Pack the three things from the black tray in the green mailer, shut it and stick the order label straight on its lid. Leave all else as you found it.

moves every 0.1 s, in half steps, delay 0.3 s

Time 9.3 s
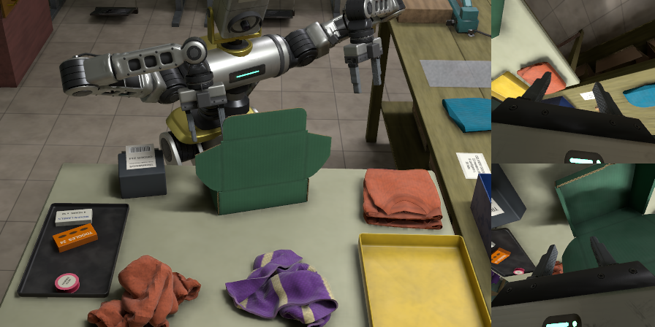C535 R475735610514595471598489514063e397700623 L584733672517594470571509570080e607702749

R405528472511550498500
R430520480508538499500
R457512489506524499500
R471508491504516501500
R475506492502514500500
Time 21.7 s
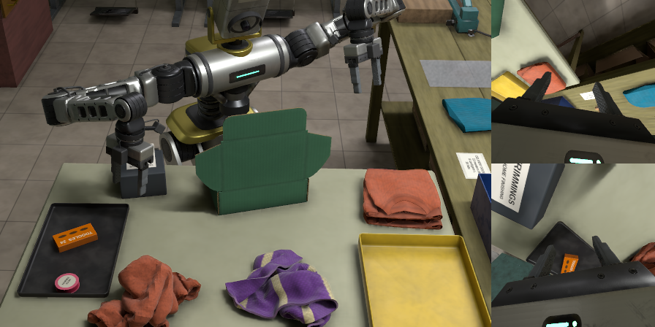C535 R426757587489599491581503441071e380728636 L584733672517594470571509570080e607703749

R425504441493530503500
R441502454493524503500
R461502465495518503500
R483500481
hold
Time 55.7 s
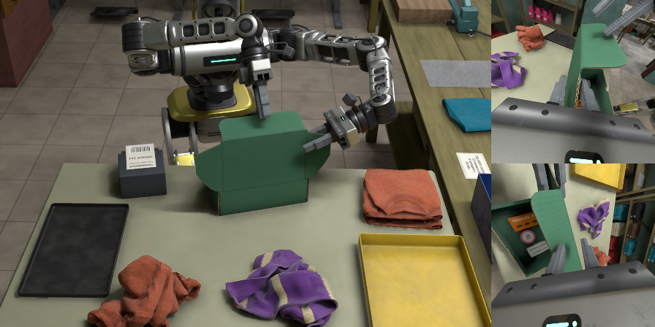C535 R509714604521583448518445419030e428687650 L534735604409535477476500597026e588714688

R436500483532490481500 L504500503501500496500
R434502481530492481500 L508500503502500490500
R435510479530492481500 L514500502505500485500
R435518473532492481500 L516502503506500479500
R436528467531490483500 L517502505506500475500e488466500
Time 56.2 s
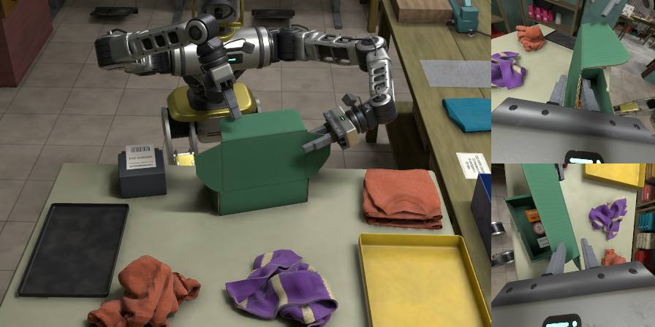C535 R493713600538588473517464408030e415694647 L534735604409535477476500597026e588714688

R437536465531490483500 L519500505506500475500e486464500
R442542468529492483500 L519500505506500475500
R454550470527492482500 L519502505506500475500
R490558484518494489500 L519502505506500475500
R526564500509498495500 L520500503506500475500
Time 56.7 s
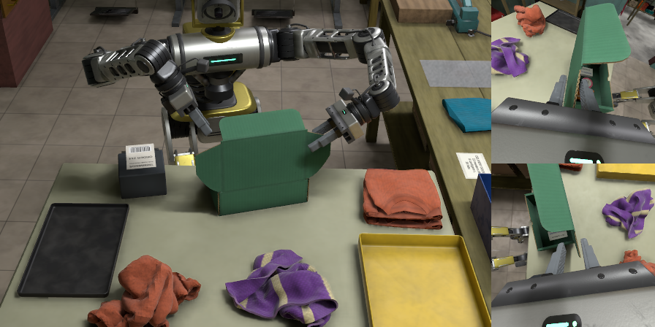C535 R476718592554584502521488403030e408704643 L538735605418553479475500597026e585707688

R537552508 L519498505506500477500
R527536507 L517500505506500479500
R513518504 L513500504505500485500
L510500504504500488500
R502500500 L504500501501500494500
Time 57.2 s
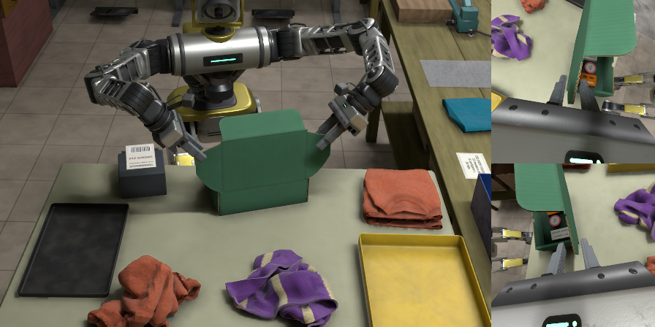C535 R475734589561577516525500403030e408715640 L544735606434573483475500597026e581699688

hold
hold
hold
R502500498 L502500502
R505500497500498500470 L504500503500498500474
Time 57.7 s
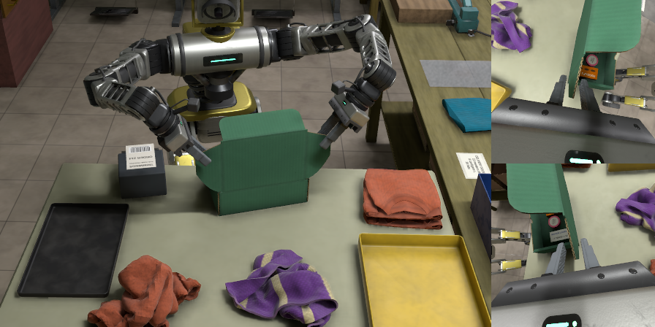C535 R477735590561578516524500403030e408715640 L546735607439578484475500597026e579698687

hold
hold
hold
L500502500500498500500
R500500502500508500500 L499502504500492500500
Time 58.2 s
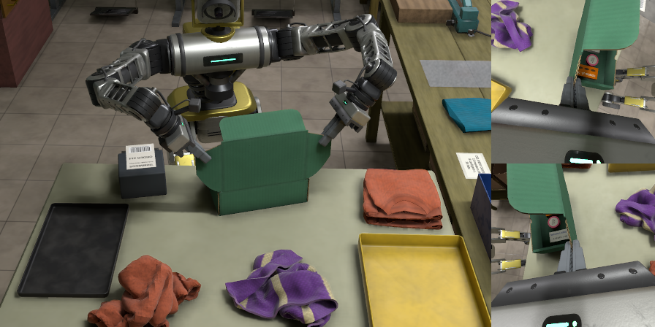C535 R477735589561578516525500403002e410715640 L546735607439578484474500597002e580698688

R499500506500518500500 L499500506500482500500
R499502508500528500500 L497500508500474500500e527492535
R498502510502532500500e450494518 L496502510502468500500
R498500512502536500500 L494502511502464500500
R500500512502536500500 L494502509502462500500e524490540
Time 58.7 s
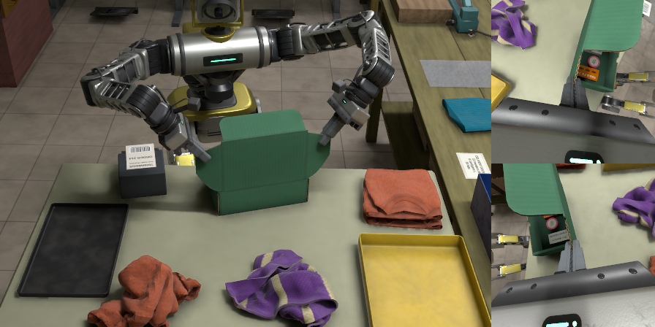C535 R477735590562578510516500401002e406716641 L546735608441578478466500594002e582697691

R502500512500536500500 L494502509500464500500e523496534
R502500511500536500500 L494502509502464500500e515494531
R502500511502536500500 L493502507502464500500e508490526
R504500511502536500500 L493500507502464500500e505488521
R505500509502538500500 L493502507502462500500e501486518
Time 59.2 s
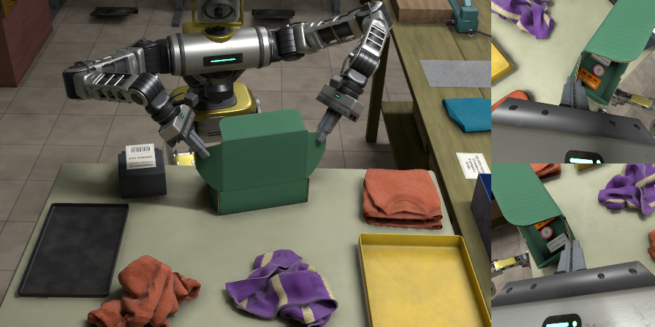C535 R477735593563577489483499401002e393714646 L544735611451577460437501578002e589694702

R505500509502538500500 L493502507502462500500e495482515
R507500509502536500500 L491502505502464500500e492480511
R507500509502536500500 L491500505502464500500e489480504
R507500509502536500500 L491502505502462500500e486478502
R507500509502536500500 L491502505502462500500e480478497
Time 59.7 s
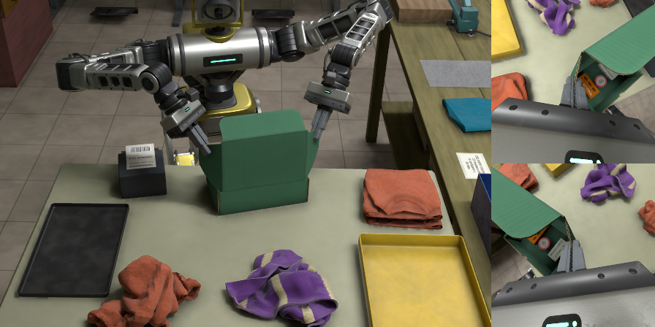C535 R478735596556577469451500413002e388710650 L542735612467577446415500552002e590691708

R507502507502536500500 L489502502502464500500e479478492
R509502508502538500500 L489502502502464500500e478480488
R509500508502538500500 L489502502502462500500e476484484
R509500506502536500500 L490502500502462500500e475488480
R509502506500536500500 L490502500500464500500e473490477
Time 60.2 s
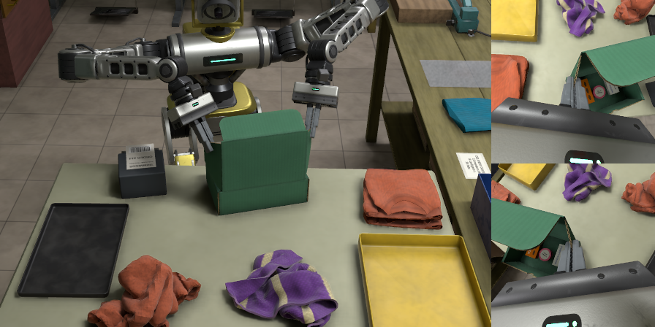C535 R480735598542577452425500434002e390704651 L539735613487577438402500521002e586685708

R509502508496536499500 L489504502496464499500e473490477
R508504511492534497500 L489506504490466498500
R506508513487530496500 L489508508484468497500
R504512515479524492500 L492512511478474496500e479490491
R502516514473518490500 L494516513472482495500e494504487
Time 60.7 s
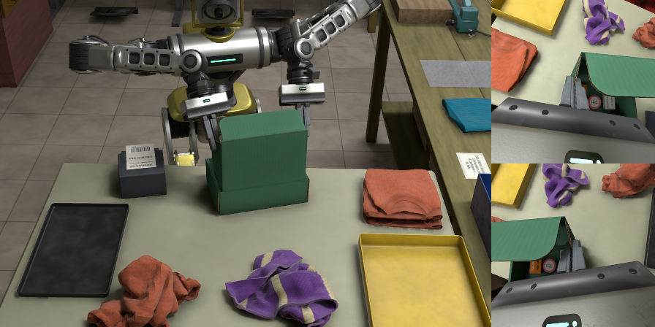C535 R482735600524576439407499462002e398698650 L536735614508576435401500487002e579681703

R499520516469510491500 L496520513469490493500e496506485
R496522513467504491500 L496522513467494493500
R496524513465502490500 L498524514465498490500
R496526512465502490500 L498526512465498490500
R496528510467502491500 L498528510467498491500
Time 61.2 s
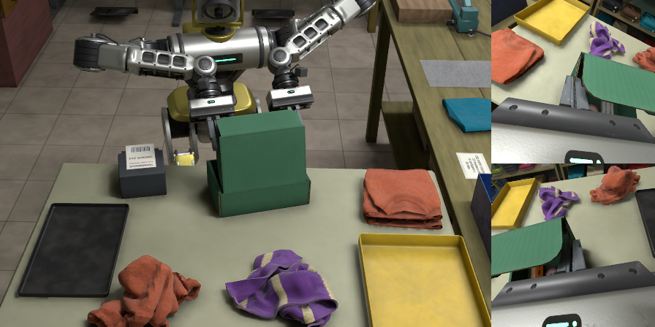C535 R483738604518557420402501478002e401696649 L534738618523557421404499471002e575679701

R497528508469500491500 L499528508469498491500e475522455
R497524504475500494500 L499524504475500494500e474520461
R500518502483500495500 L500518502483500495500
R500510500492500497500 L500510500492498497500
L500504500498498500500
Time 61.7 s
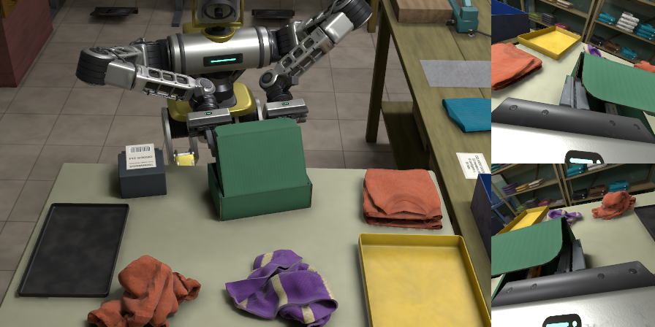C535 R482745608522527406403502478002e404703645 L533745621527527407404497471002e572684692

hold
hold
R501502496502500498518
hold
R500500498500500500500
R500500500
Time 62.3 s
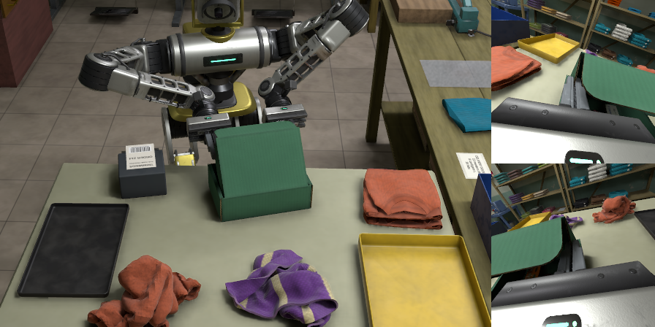C535 R482746608522520405403502478005e406706644 L533746621527521406404497471002e569687688

R500500502502500500500
R498500512508500501500
R494498525515500505500e492482509
R490498539523500508500e488474514
R486496546529498511500e479472519
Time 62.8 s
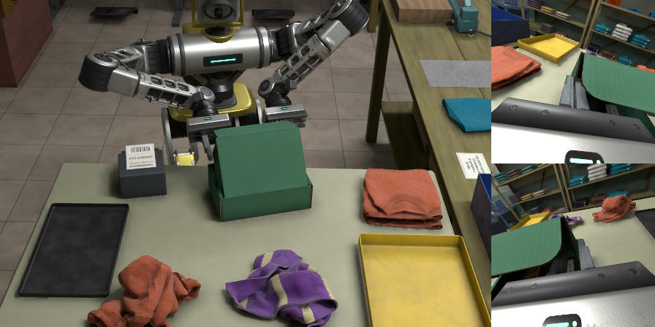C535 R482747608522521405403503478020e405706644 L533746621527521406404497471002e569687688

R488498535526490516500e468476521
R491498517520480524500
R493500507518476525500
R493498505516476525500
R491498507514476527500
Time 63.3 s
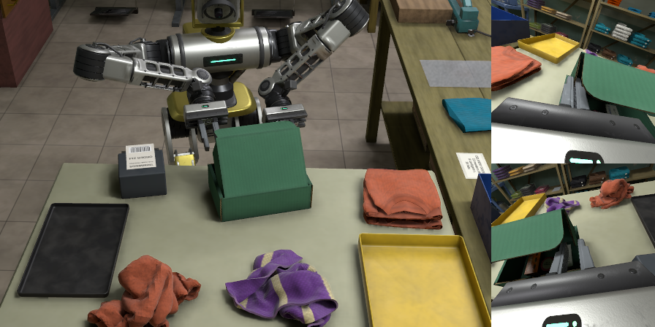C535 R479746617522541412403499475020e401700648 L533746621527521406404497471002e569687688

R491498507516476527500
R491498507516476525500
R491498505516474525540
R489492502514474525540
R490484500512472524540e485488520
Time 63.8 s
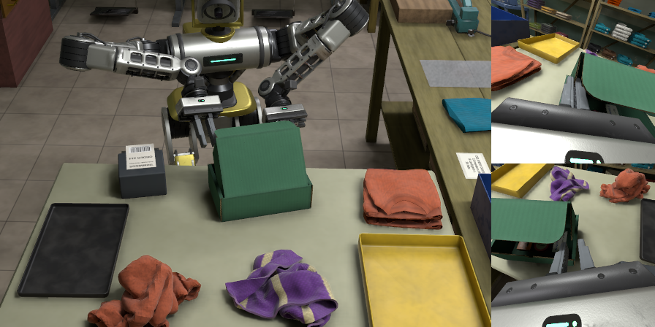C535 R476745619528562427415480451020e390696655 L533746621527521406404497471002e569686688

R490480498513472522514
R490478496513470522500
R488476496513470522500
R488476496513470522500
R492476497513470520500
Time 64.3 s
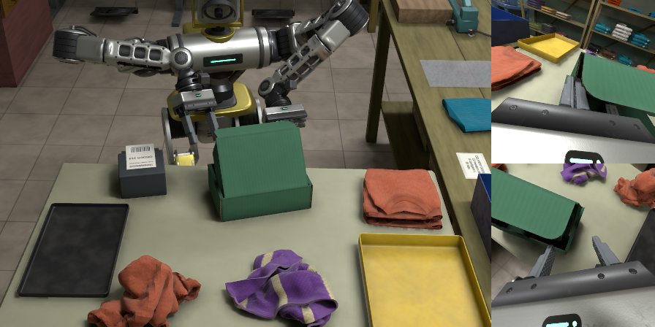C535 R474742620530577443436472429070e386694659 L533746621527521406404497471002e569687688

R502478498513470522540
R520482499513470522500
R541484499513470522500
R561488498513470522500
R575490500513470520500
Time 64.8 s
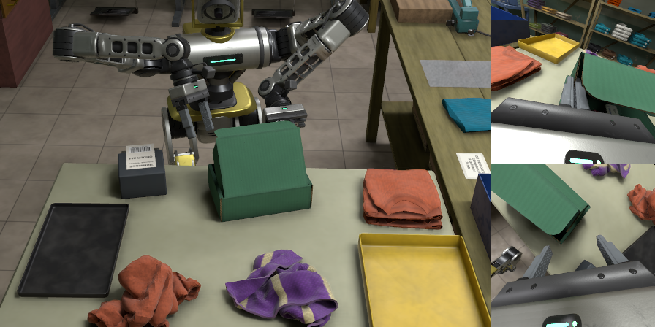C535 R472736619527587459461471413101e387693659 L533746621527521406404497471002e569687688

R583492501513470520500e605480475
R585492502511470520500
R579500503511472520500
R568510503511474518500
R552526504510476516500
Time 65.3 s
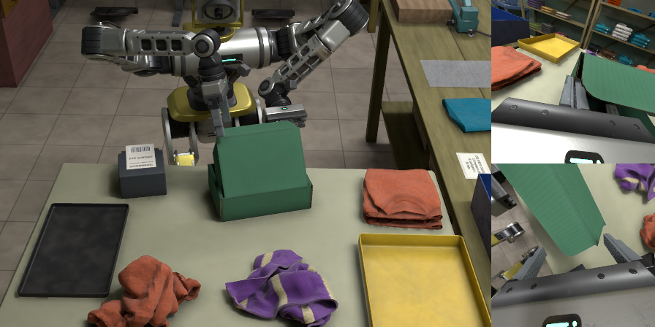C535 R491732619517596478496479402110e416688650 L533746621527521406404497471002e569686687

R537540506508478513500
R526540504506484511500
R518532503505488509500
R510518502
R502508500
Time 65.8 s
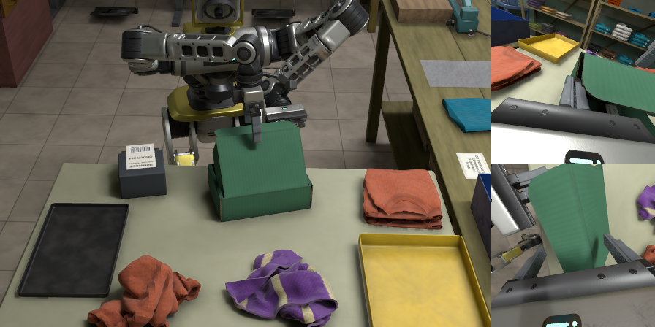C535 R506738621505599490521489403110e436692648 L533746621527521406404497471002e569686687

hold
hold
hold
hold
hold
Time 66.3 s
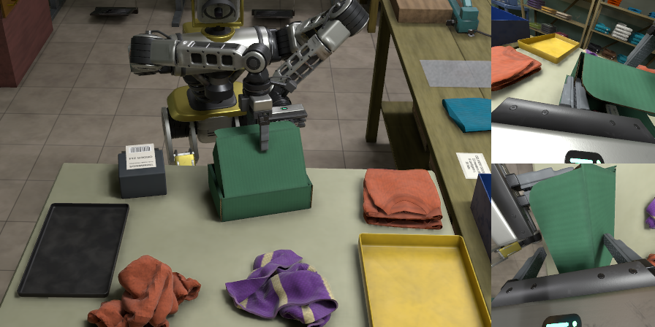C535 R507741621502600492525491404110e438693647 L533746621527521406404497471002e569686687

R500500498
hold
hold
hold
L500502498500500498518
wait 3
L499498506504500503500
L495498517510500504500
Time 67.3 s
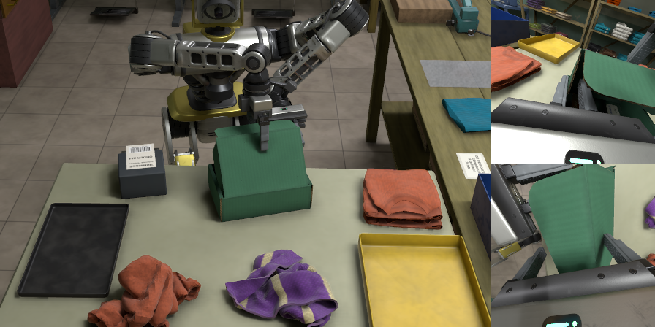C535 R507741621502600491525491404110e438693647 L533747621527521406404498472020e569687687

L493498531517500505500
L489496543525500506500
L505494545529498511500
L533490536527496519500
L553488523526494525480e590524584
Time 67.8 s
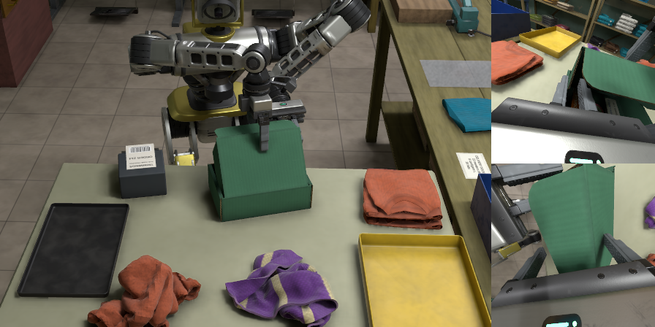C535 R507741621503600491525491404110e438693647 L532747626527530409404498471020e570685690

R499502504 L559488514526494527500e594548580
R499504508502500500500 L549492498524500524500
R498506510504500501500 L532498477522510524500
R498508510 L520502463522516524500
R498510510504500503500 L517504458523516522500
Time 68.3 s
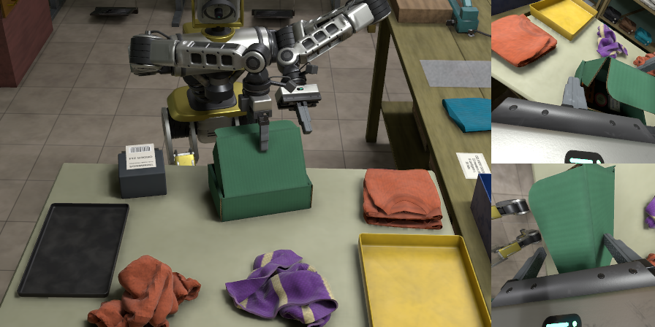C535 R507742622502600491525491404110e437693647 L543744632519559421407485466000e591690711

R498508510506500503500 L513502458523518522500
R498508510 L513502458520518524500
R498510510504498501500 L513502458520518524500
R498510510504498501500 L513502460521518522500
R499510508506500501500 L505504456520518524500
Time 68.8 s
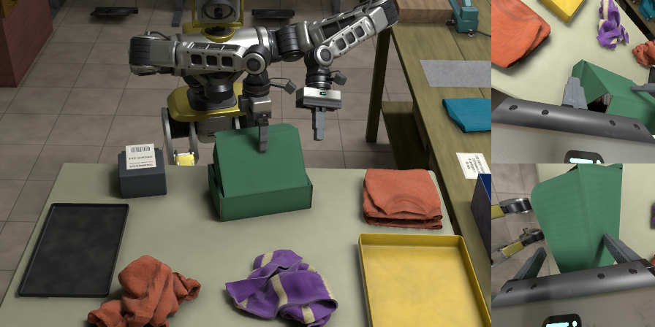C535 R507743624501600494525494403110e437694647 L547744623496574433407473475000e596695714

R499510508 L498510453520518524500
R499510508504500501500 L482518446520520524500
R497510508504498501500 L467528440520518524500
R497510508506498501500 L456536434521518522500
R499510508506500501500 L449540431521518522500
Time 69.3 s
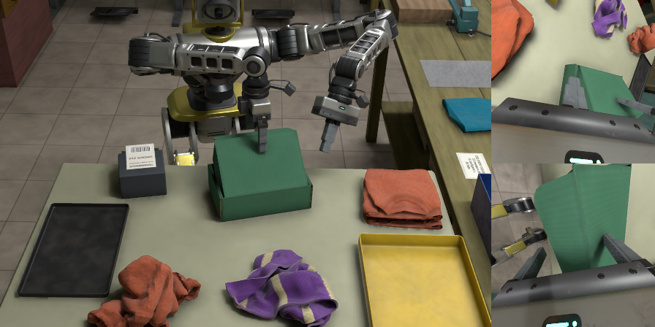C535 R506745626501600496525496403110e436695647 L548746609466582453412455484000e594703701

R499510506 L446542434521516522500
R499510506 L448540445517514519500
R500508500502500500482 L451538464512510516500
R502504490 L456540485508506511500
R505504481500500500464 L464538500507504507500
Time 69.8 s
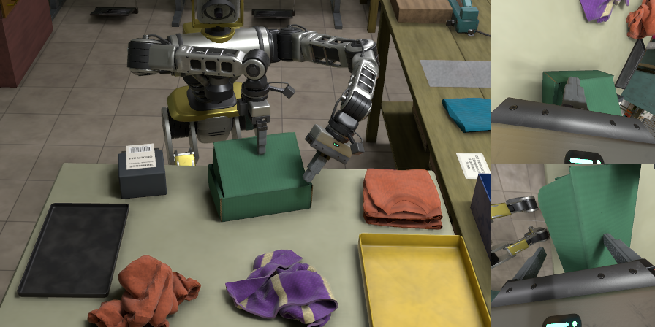C535 R506747627500600499525499403110e436695646 L536756594446580475420442487000e580713681

R506504477494500499500 L469530505
R505504481486500498492 L477520504502502502500
R503502484481500495500
R502504486477500494493e483480507
R502504486473500493500
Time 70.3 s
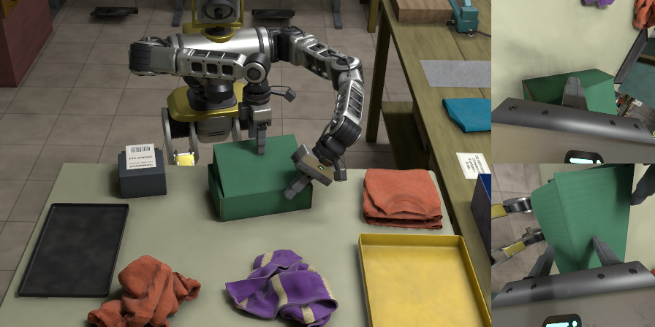C535 R507748624501600496525496403065e437696646 L525765591438577483424436487000e569721672

R504504488471500493493
R502502488471500491500
R502502488473500492494
R502504488475500494500 L500500500
R502508490477500494500
